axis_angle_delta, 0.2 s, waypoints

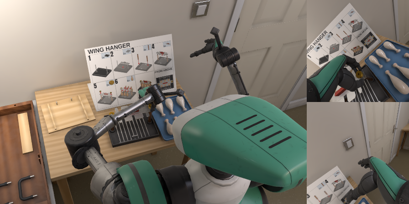R 595 -272 340, 66 40 -64, 51 -86 0, 96, tips 15 -12 123, 21 106 124, 4 106 125, -13 107 122, -28 104 102. L 521 -37 130, 0 -1 -100, -99 17 0, 27, tips 15 -25 124, 24 -67 125, 6 -67 126, -10 -40 63, -22 -40 58. Base. Camera -262 342 1166, 59 -29 -76, -36 -93 8

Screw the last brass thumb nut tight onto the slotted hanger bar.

right position: 0.0 0.0 0.0; index: 0.0 0.0 0.0; ring: 0.0 0.0 0.0
left position: 0.0 0.0 0.1; rotation: 0.02 0.00 1.00 30.5; gripper: 2.2; thumb: 0.0 -0.4 0.0; index: -0.1 0.4 0.0; middle: 0.0 0.5 0.0; ring: 0.0 0.0 0.4; little: 0.0 0.0 0.1
base: 0.0 0.0 0.0
